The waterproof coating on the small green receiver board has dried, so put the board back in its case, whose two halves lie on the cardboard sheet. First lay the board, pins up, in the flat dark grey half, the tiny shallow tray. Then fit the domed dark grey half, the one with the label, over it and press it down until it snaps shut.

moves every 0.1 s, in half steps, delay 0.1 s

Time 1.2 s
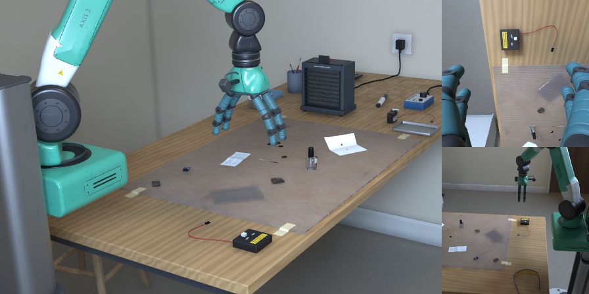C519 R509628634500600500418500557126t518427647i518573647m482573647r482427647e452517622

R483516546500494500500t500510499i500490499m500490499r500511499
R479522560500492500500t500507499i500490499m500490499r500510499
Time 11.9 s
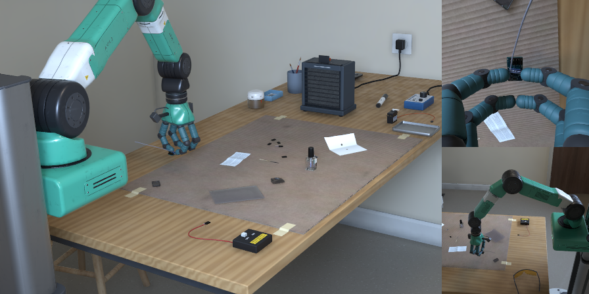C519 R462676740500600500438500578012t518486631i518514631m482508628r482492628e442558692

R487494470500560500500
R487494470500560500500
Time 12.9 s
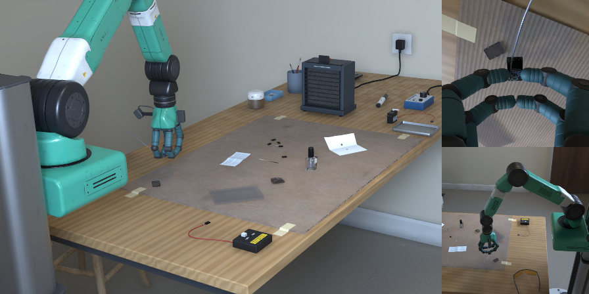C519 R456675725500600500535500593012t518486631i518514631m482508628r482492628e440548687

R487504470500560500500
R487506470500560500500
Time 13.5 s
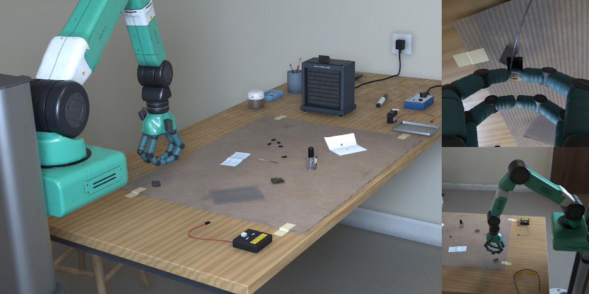C519 R451677716500600500583500555012t518486631i518514631m482508628r482492628e439546686

R489520475500552500500
R490524477498546500500
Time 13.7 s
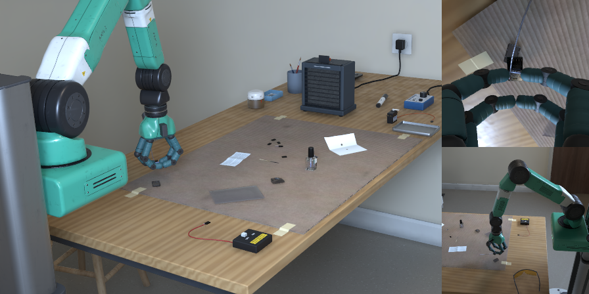C519 R450678714500600501592500539012t518486631i518514631m482508628r482492628e439546686

R492526479498538500500
R494524485500530500500
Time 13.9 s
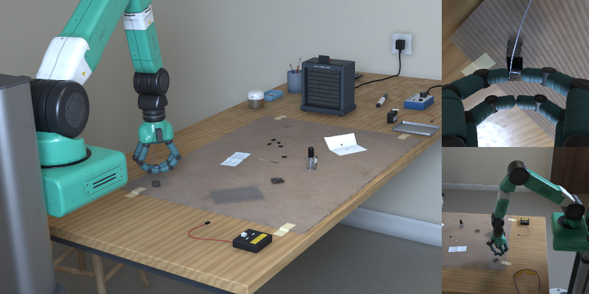C519 R449681711500600500597500526012t518486631i518514631m482508628r482492628e439548687

R495520487500522500500
R497512494500512500500
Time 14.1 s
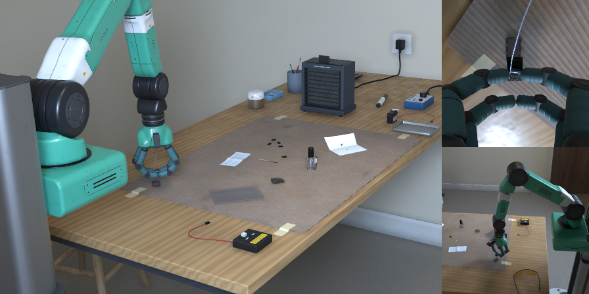C519 R449683710500600500598500518012t518486631i518514631m482508628r482492628e440549688

hold
hold
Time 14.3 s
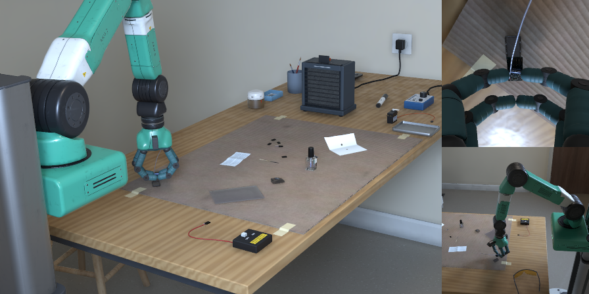C519 R449684710500600500599500516012t518486631i518514631m482508628r482492628e440549688

hold
R497502506496500500500
R497504510488500499500
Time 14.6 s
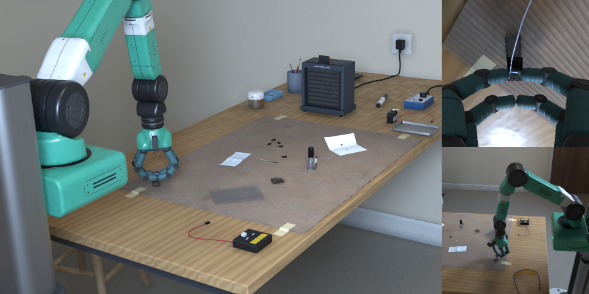C519 R449684710500600500599500516012t518486631i518514631m482508628r482492628e439550688

R497506514480500496500
R498508516476500495500
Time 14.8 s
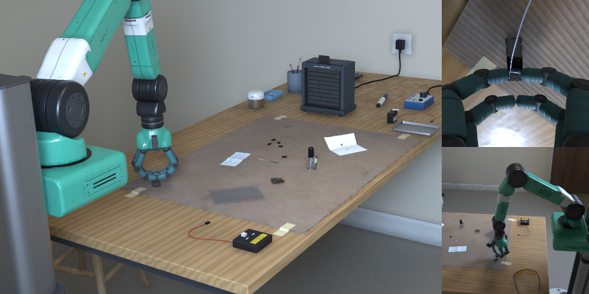C519 R448684711500600497599500516012t518486631i518514631m482508628r482492628e439550689

R496510518474500495500
R496512516476500495500
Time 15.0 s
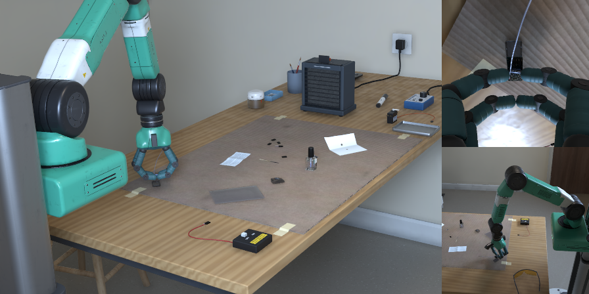C519 R448685712502599486599500516012t518486631i518514631m482508628r482492628e436555693

R497514512484500496500
R499512506490500499500
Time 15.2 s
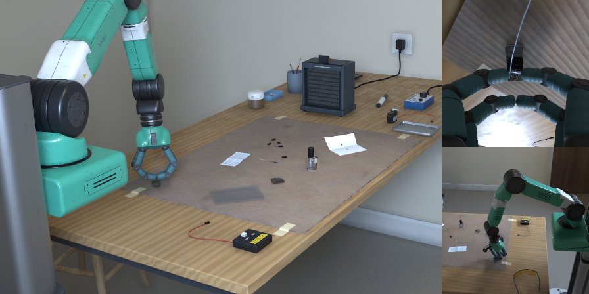C519 R448686714504598479599500516012t518486631i518514631m482508628r482492628e435558695

R500508502
hold
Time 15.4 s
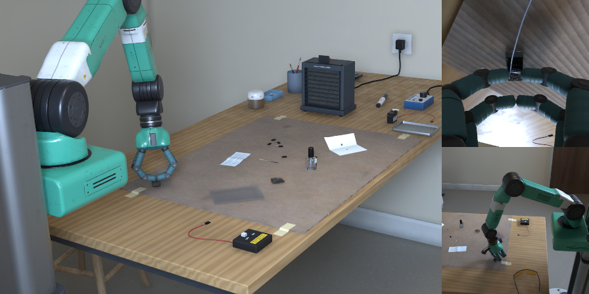C519 R448687714504597476599500516012t518486631i518514631m482508628r482492628e435560696

hold
hold
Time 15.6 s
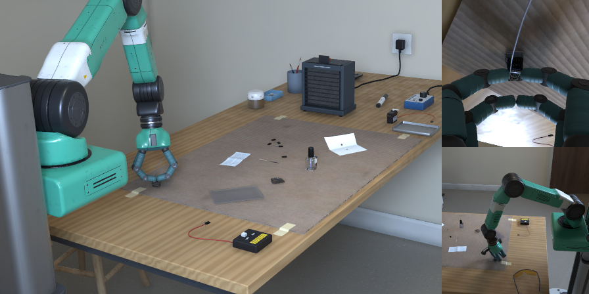C519 R448688714504597476599500516012t518486631i518514631m482508628r482492628e435560696

R500502500
R500504500
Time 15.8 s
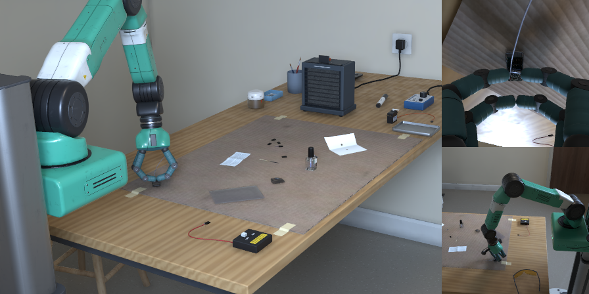C519 R448688714504597476599500516012t518486631i518514631m482508628r482492628e435560696

R500506500
hold
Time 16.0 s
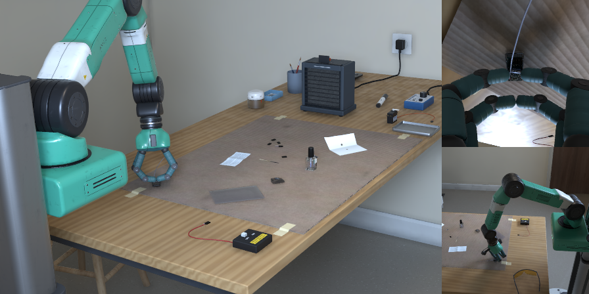C519 R448688714504597476599500516012t518486631i518514631m482508628r482492628e435560696

R500502502
hold
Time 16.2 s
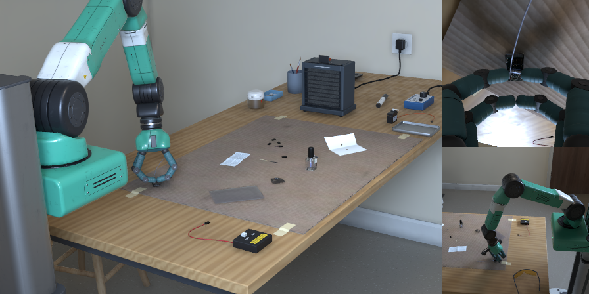C519 R448689714504597476599500516012t518486631i518514631m482508628r482492628e435560696

R500502504
hold
R500500504
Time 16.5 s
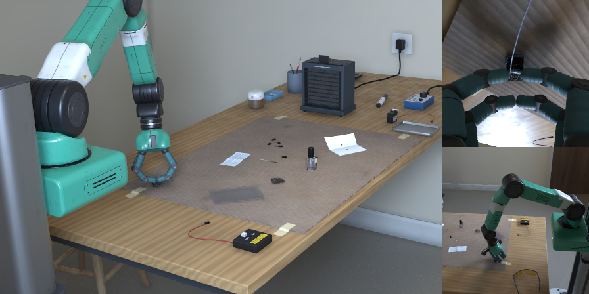C519 R448689714504597476599500516012t518486631i518514631m482508628r482492628e435561697

hold
hold
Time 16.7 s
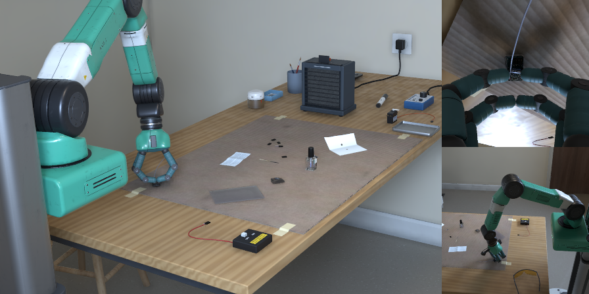C519 R448689715504597476599500516012t518486631i518514631m482508628r482492628e435561697

hold
R500502500508500501500
R500504500516500502500
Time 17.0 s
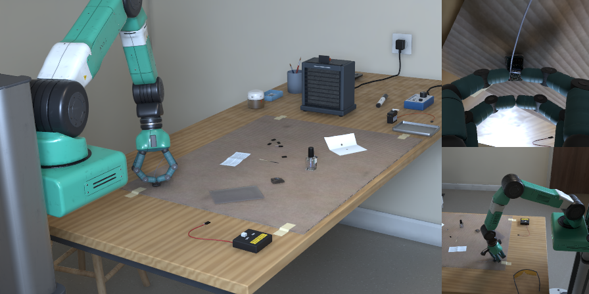C519 R448689715504597476599500516012t518486631i518514631m482508628r482492628e435560696

R500506498520500504500
R500506498518500504500
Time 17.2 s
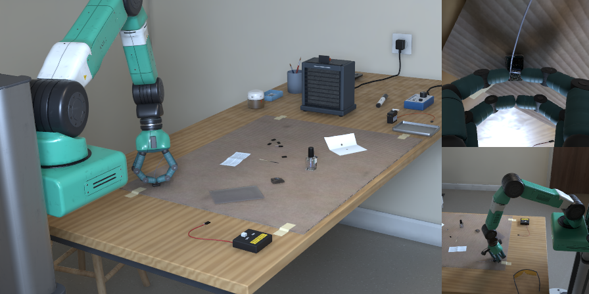C519 R447689715503598483599500516012t518486631i518514631m482508628r482492628e436559695

hold
R500500500504500500500t500505497m500499500r500501500
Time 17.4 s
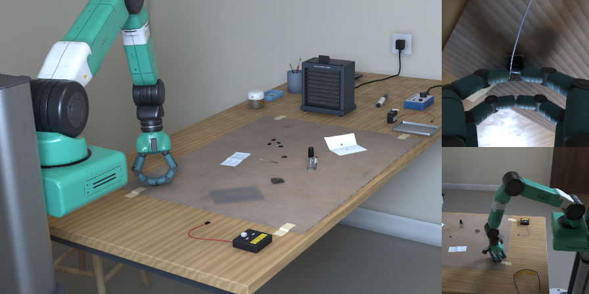C519 R447690715502599488599500516012t518486631i518514631m482508628r482492628e437558695

Rt500504498i500495498m500501501r500499501
Rt500500499i500499499m500505502r500495502
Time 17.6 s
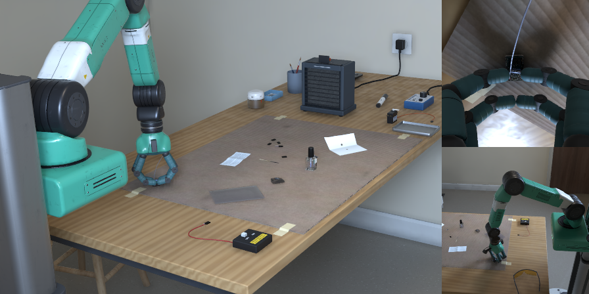C519 R447690715502599489599500516012t518486631i518514631m482508628r482492628e437558694

Rt500498499i500502499m500508502r500492502
Rt500497500m500507502r500493502
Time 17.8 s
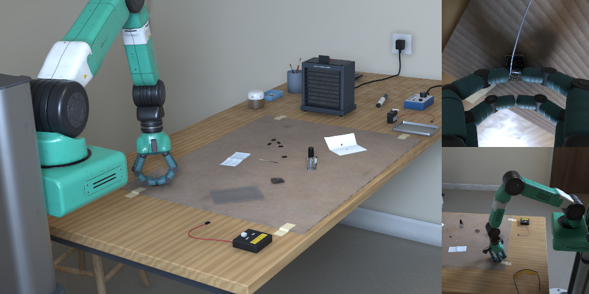C519 R447690715502599489599500516012t518486631i518514631m482510629r482490629e437558694

Rr500495501
Rt500499500
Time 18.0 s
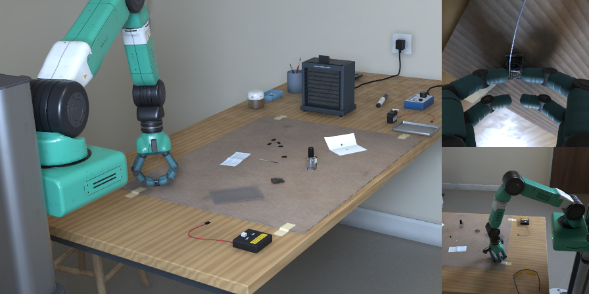C519 R447690715502599489599500516015t518485630i518515630m482514630r482486630e437558694

hold
Rt500499500i500501500m500502500r500499500
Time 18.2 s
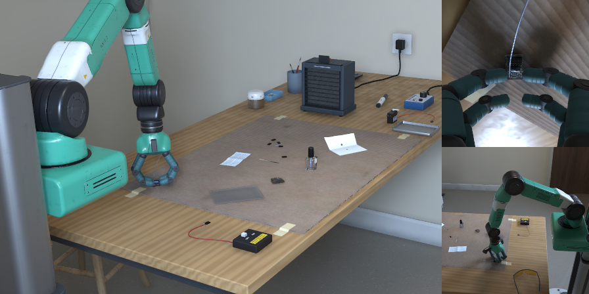C519 R447690715502599489599500516016t518484631i518516630m482516630r482484631e437558694

R500498500r500499500
R500494500t500495500i500505500m500505500r500495500
